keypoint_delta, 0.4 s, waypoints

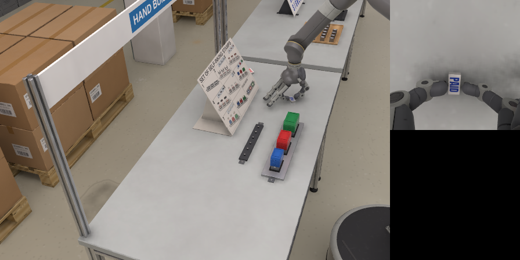R 387 1155 1729, 0 100 0, -98 0 -21, 23, tips 0 -25 158, 30 125 157, 0 22 161, -30 121 160. Base. Camera 2028, -4 60 80, 100 7 0

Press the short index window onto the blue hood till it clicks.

R500501500486500498514500504t500506500i500500500m500490500r500504496 B500500500
